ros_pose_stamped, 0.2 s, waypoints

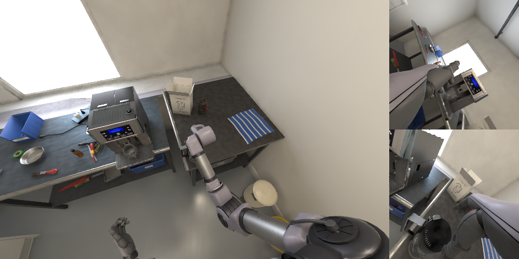R 558 -247 286, 2 -1 -100, 97 -25 2, 96, tips 15 -12 123, 26 105 125, 5 106 125, -11 40 66, -27 38 59. L 381 245 179, 69 -69 21, -71 -70 2, 0, tips 65 -96 80, 24 -80 105, 5 -84 111, -14 -78 106, -33 -68 91. Base. Head -31 56. Camera 221 -37 963, 48 -29 -83, -52 -86 0
right_pose: {position: {x: 0.5576, y: -0.2473, z: 0.2863}, orientation: {x: 0.792, y: 0.610, z: 0.005, w: 0.011}}
right_gripper: {position: 0.0960}
right_thumb: {thumb_x: 0.0151, thumb_y: -0.0119, thumb_z: 0.1231}
right_index: {index_x: 0.0258, index_y: 0.1047, index_z: 0.1247}
right_middle: {middle_x: 0.0050, middle_y: 0.1061, middle_z: 0.1253}
right_ring: {ring_x: -0.0113, ring_y: 0.0402, ring_z: 0.0662}
right_little: {little_x: -0.0270, little_y: 0.0375, little_z: 0.0595}
left_pose: {position: {x: 0.3807, y: 0.2449, z: 0.1788}, orientation: {x: 0.584, y: -0.235, z: 0.714, w: 0.305}}
left_gripper: {position: 0.0000}
left_thumb: {thumb_x: 0.0646, thumb_y: -0.0957, thumb_z: 0.0797}
left_index: {index_x: 0.0241, index_y: -0.0803, index_z: 0.1053}
left_middle: {middle_x: 0.0050, middle_y: -0.0840, middle_z: 0.1109}
left_ring: {ring_x: -0.0139, ring_y: -0.0781, ring_z: 0.1057}
left_little: {little_x: -0.0329, little_y: -0.0682, little_z: 0.0909}
base: {forward: 0.0000, left: 0.0000, turn_left: 0.000}
head: {pan: -0.544, tilt: 0.972}

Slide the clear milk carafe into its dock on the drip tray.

right_pose: {position: {x: 0.5581, y: -0.2473, z: 0.2867}, orientation: {x: 0.792, y: 0.610, z: 0.005, w: 0.012}}
right_thumb: {thumb_x: 0.0149, thumb_y: -0.0126, thumb_z: 0.1231}
right_index: {index_x: 0.0258, index_y: 0.1055, index_z: 0.1247}
right_middle: {middle_x: 0.0050, middle_y: 0.1063, middle_z: 0.1253}
right_ring: {ring_x: -0.0114, ring_y: 0.0402, ring_z: 0.0659}
right_little: {little_x: -0.0271, little_y: 0.0373, little_z: 0.0594}
left_pose: {position: {x: 0.3659, y: 0.2393, z: 0.1792}, orientation: {x: 0.571, y: -0.239, z: 0.716, w: 0.323}}
left_thumb: {thumb_x: 0.0641, thumb_y: -0.0953, thumb_z: 0.0794}
left_index: {index_x: 0.0237, index_y: -0.0802, index_z: 0.1052}
left_middle: {middle_x: 0.0050, middle_y: -0.0838, middle_z: 0.1108}
left_ring: {ring_x: -0.0138, ring_y: -0.0787, ring_z: 0.1063}
left_little: {little_x: -0.0326, little_y: -0.0682, little_z: 0.0908}
base: {forward: 0.0000, left: 0.0001, turn_left: 0.000}
head: {pan: -0.543, tilt: 0.973}
